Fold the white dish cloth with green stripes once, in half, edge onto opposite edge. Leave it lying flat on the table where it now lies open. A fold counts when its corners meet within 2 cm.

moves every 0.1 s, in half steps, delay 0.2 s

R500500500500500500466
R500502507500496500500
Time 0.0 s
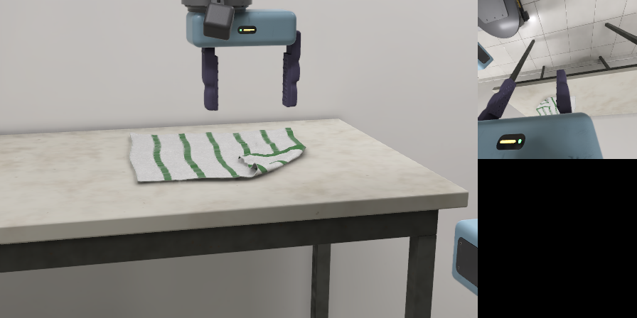C515 R496540450501600500404501473072e569454468

R502504520500492500500
R504508540500484500500
R506512560500474500500
R508516572500468500500
R509518578502464501500
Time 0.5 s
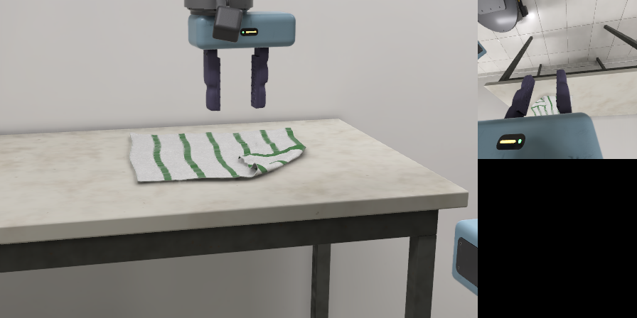C515 R497541456501600500407500464038e569454471

R510518581503464499500
R510518581501464498500
R511520583501464498500
R509518582500464500500
R507518581500464500500
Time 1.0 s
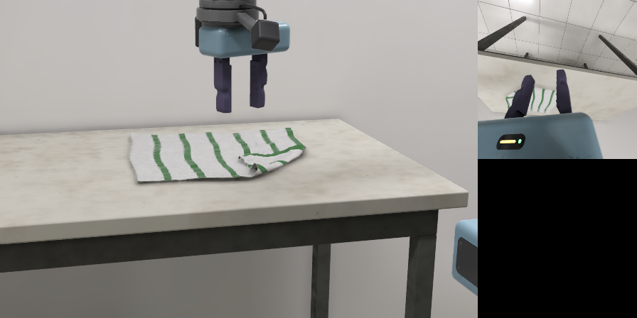C515 R499547480501600501426501433038e570455485

R509518582503464499500
R509518582503464499500
R510518581500464500500
R510518581500464500500
R509518582502464501500
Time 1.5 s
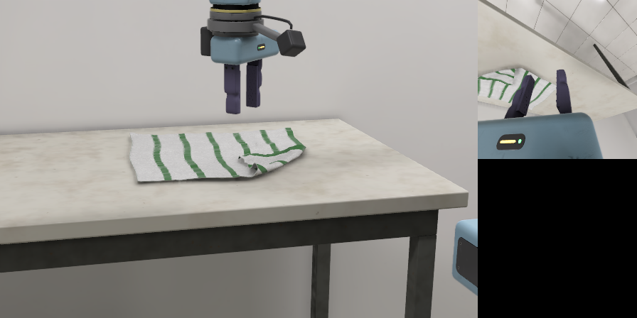C515 R501551500501600501451502413038e571457495

R508516580502464501500
R510518581501464498500
R511518583501464498500
R508518577500466500500
R506516571502464501500
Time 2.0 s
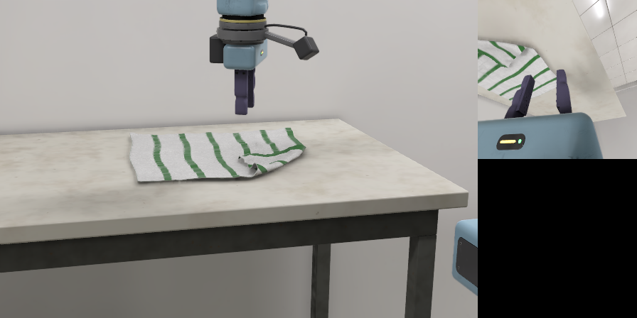C515 R503557526500600502487502401038e572463511

R508516561502464501500
R506518552500468500500
R506522557501472498500
R507530567503482499500
R509540575
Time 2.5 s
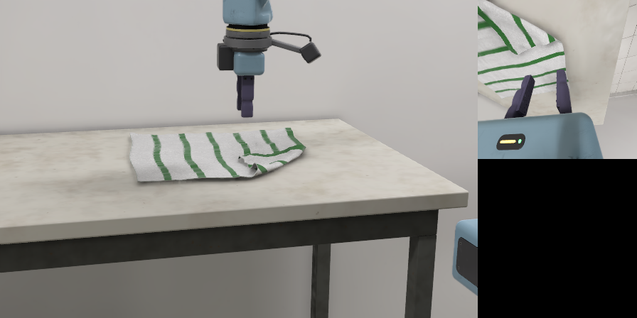C515 R505562543500600502519502402038e573469522

R510546573
R506544560
R504534540
R503524525
R502514515
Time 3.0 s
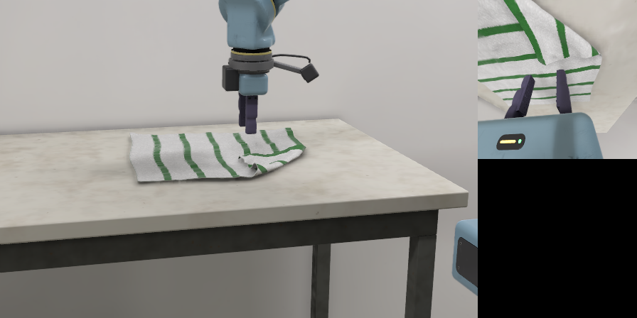C515 R506572559500600503522503402038e572478531

hold
hold
hold
hold
hold
R498508499
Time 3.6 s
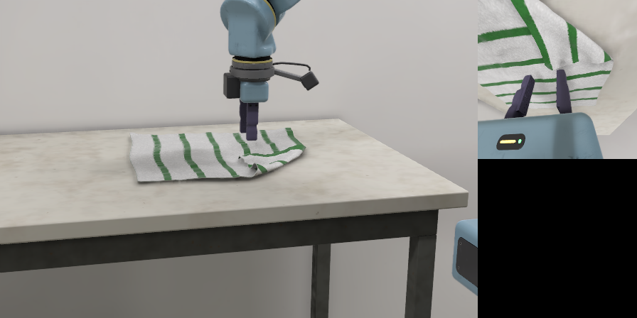C515 R506574562500600503522503402038e572481533

R497518498
R497530498
R497538498497500501500
R497532498
R497520501500500500500
R500510500
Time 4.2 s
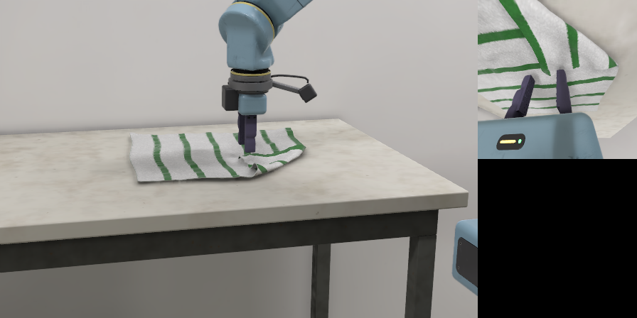C515 R506580561499600502522502402038e570484534

R500504500
hold
hold
hold
R500504500
R500506500
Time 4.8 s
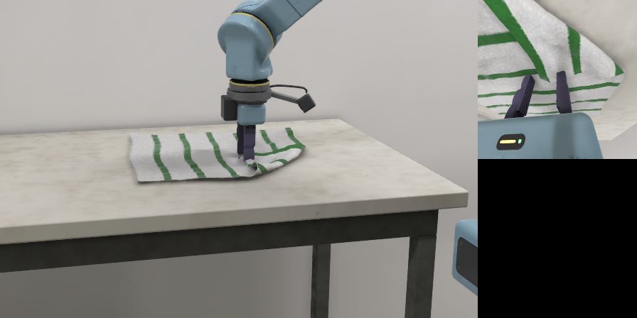C515 R505583561499600502522502402038e569486535

R500508500
R500506500
R500508500
hold
hold
R500508500500500500462
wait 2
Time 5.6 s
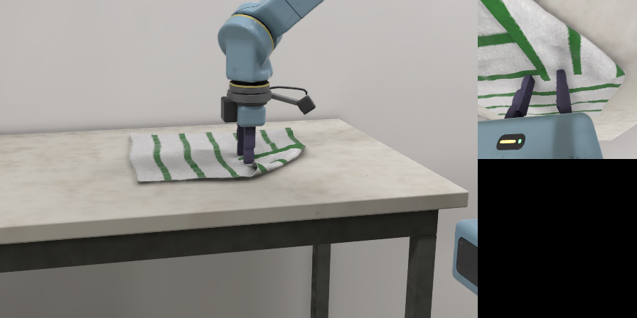C515 R505584561499600502522502402038e569486535

hold
hold
hold
hold
hold
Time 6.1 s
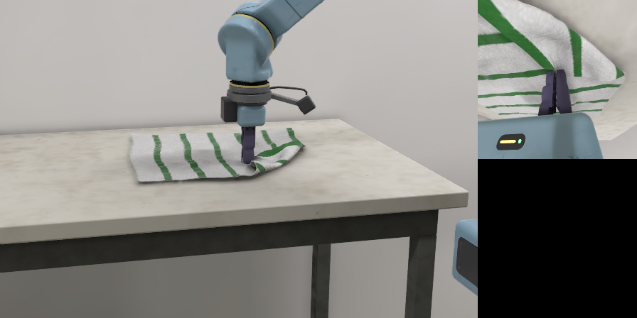C515 R505584561499600502522502402003e569486535

R497494501498500499500
R492476505498498499500
R482454515500494500500
R471438525501490503500
R460438544508482507500
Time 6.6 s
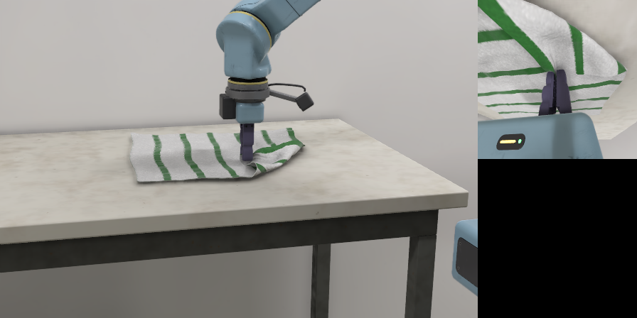C515 R504582562500600501522501403002e569486535

R454446558513476510500
R447452562513472513500
R444456555513470513500
R449460535514470511500
R453466512515470509500
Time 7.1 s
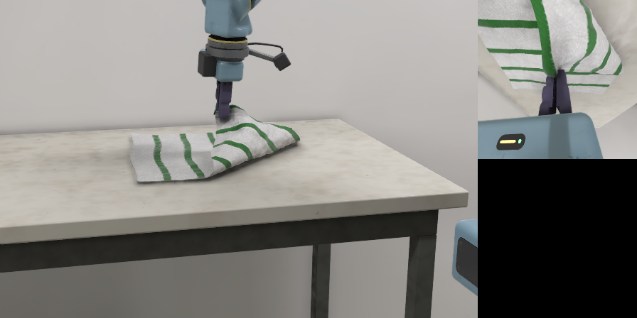C515 R491565575490599509542512410002e566491535

R460470497516470508500
R460474490515468506500
R458474484516468505500
R455474482516470505500
R452474479514470504500
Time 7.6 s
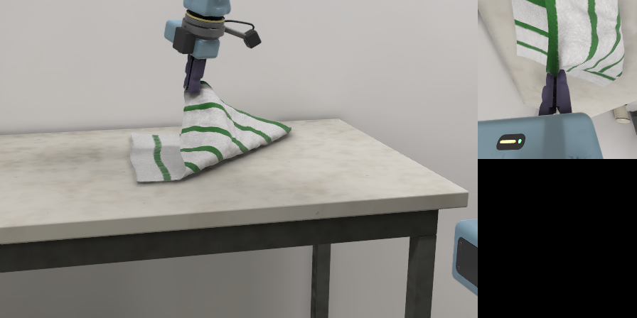C515 R479556577479596517564527429002e562491532

R453476477514468504500
R455478478516468505500
R458478477516470505500
R462480477514470504500
R468484476514470504500
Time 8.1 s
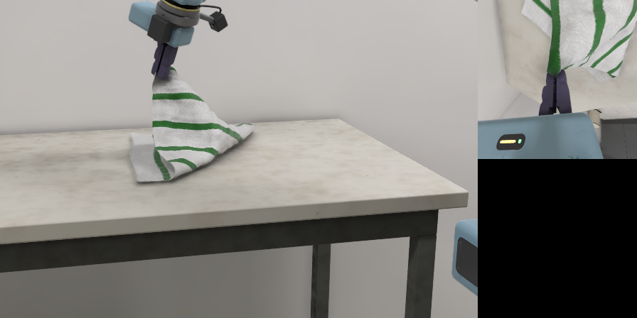C515 R467550570468592523581539455002e558492528

R474486477514468504500
R483490478515468502500
R494496478509470496500
R502504473503474490500
R511512462499476483500
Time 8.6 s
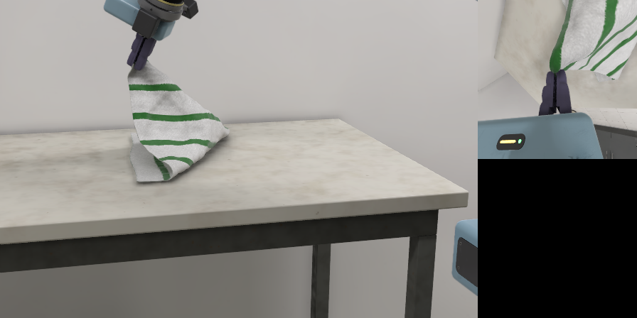C515 R460546564459588524588545486002e558489526

R520518451494476475500
R524526444492478474500
R524534444492478474500
R523536446492478474500
R521540450492478474500
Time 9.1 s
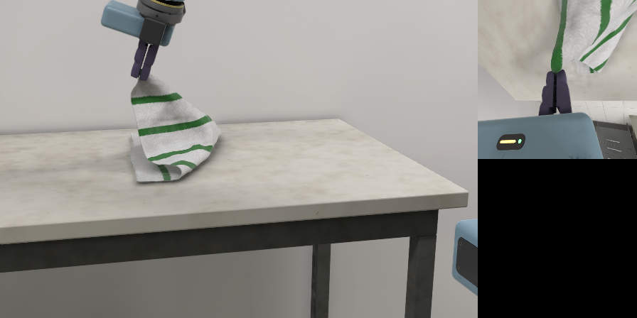C515 R465551552472595513596527506002e557489524

R516554454493484477500
R511568458493492480500
R505580461494496483500e473544498
R501580468494498487500
R501570479494500490500
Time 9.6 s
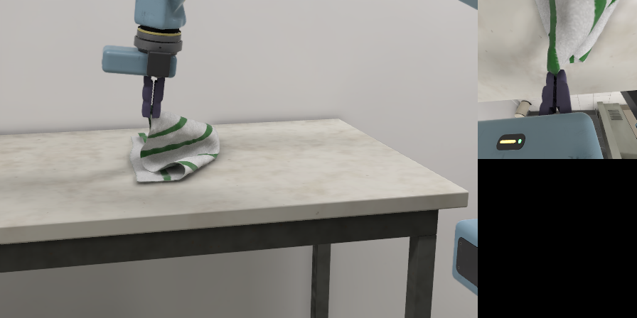C515 R469566539492600505598507519002e551496522

R498556487495500492500
R497542493
R497528498499500497500
R498512499
hold
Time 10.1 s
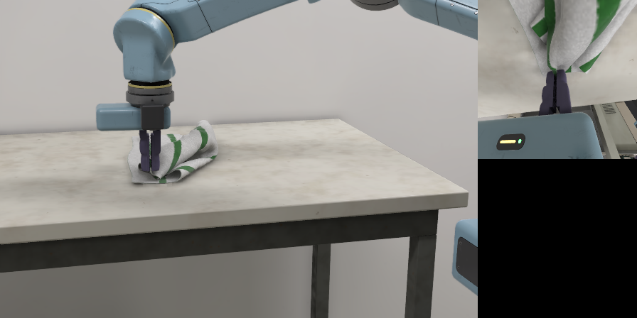C515 R469581534499600501598501520002e547505521

hold
hold
R499486502500502500500
R500470504501502503500
R500448512501504505500
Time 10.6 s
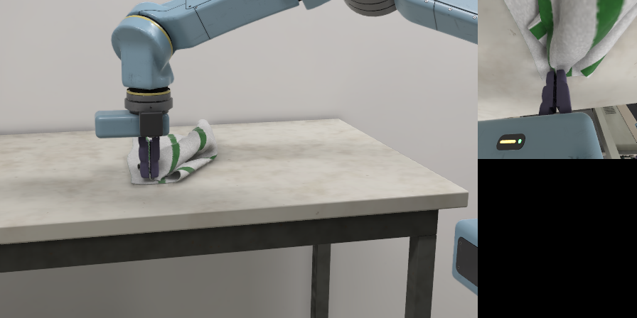C515 R469582535500600501598500519002e546506521

R501430517501506505500
R501418522501506505500
R505414526501506505500
R516420533
R527424537501502498500
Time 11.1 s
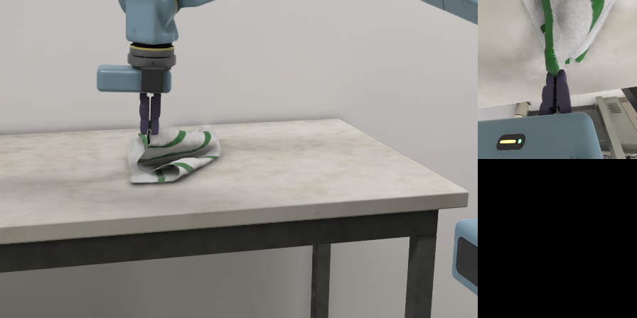C515 R469565539495600502599505515002e549498521

R541434541500500496500
R556448543499500495500
R573474537496500495500
R580500529496500495500
R563524515499500495500
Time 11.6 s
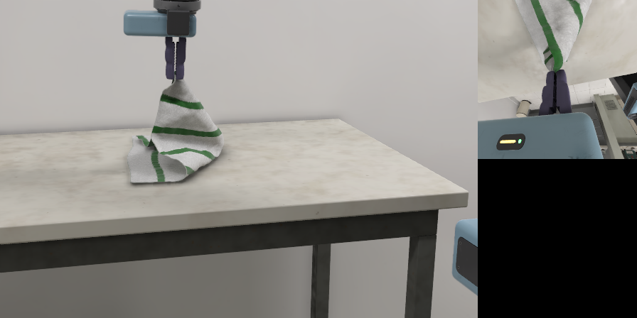C515 R480547550497600502599503514002e557487523

R538540502498500496500e529494522
R512546488
R491540483
R483530481
R488518488
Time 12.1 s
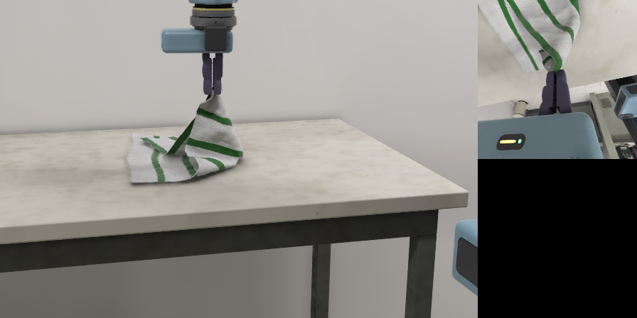C515 R491555551500600499599501514002e568482530

R493508496
R497502498
hold
hold
hold
R506490501
